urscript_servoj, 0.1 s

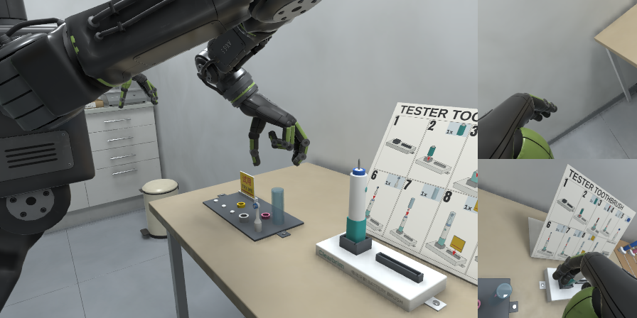R joints 116 40 -117 127 -113 89 -59, 432 -186 181, 0 0 -100, 83 -56 0, 64, tips 15 8 125, 24 86 126, 6 87 126, -10 40 66, -22 39 59. L joints 51 114 -47 118 99 -53 12, 355 470 252, 0 0 -100, -100 0 0, 96, tips 15 12 123, 21 -106 124, 4 -106 125, -13 -107 122, -28 -104 102. Torso joints 425. Base. Camera 17 -721 379, 50 82 -28, 84 -53 -5
servoj([2.0324, 0.7067, -2.0442, 2.2251, -1.9638, 1.5486, -1.0313]) # right
rq_move(86) # right
set_thumb([0.015, 0.008, 0.125]) # right
set_index([0.024, 0.086, 0.126]) # right
set_middle([0.006, 0.087, 0.126]) # right
set_ring([-0.010, 0.040, 0.066]) # right
set_little([-0.022, 0.039, 0.059]) # right
servoj([0.8923, 1.9912, -0.8122, 2.0619, 1.7283, -0.9213, 0.2145]) # left
rq_move(0) # left
set_thumb([0.015, 0.012, 0.123]) # left
set_index([0.021, -0.106, 0.124]) # left
set_middle([0.004, -0.106, 0.125]) # left
set_ring([-0.013, -0.107, 0.122]) # left
set_little([-0.028, -0.104, 0.102]) # left
set_torso([0.425])
set_base([0.000, 0.000, 0.0000])

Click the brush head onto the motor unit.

servoj([1.9230, 0.5499, -2.0414, 2.1720, -1.9294, 1.6437, -0.7420]) # right
rq_move(132) # right
set_thumb([0.015, 0.017, 0.125]) # right
set_index([0.024, 0.075, 0.126]) # right
set_middle([0.006, 0.075, 0.126]) # right
set_little([-0.021, 0.039, 0.058]) # right
servoj([0.8927, 1.9916, -0.8124, 2.0620, 1.7295, -0.9214, 0.2140]) # left
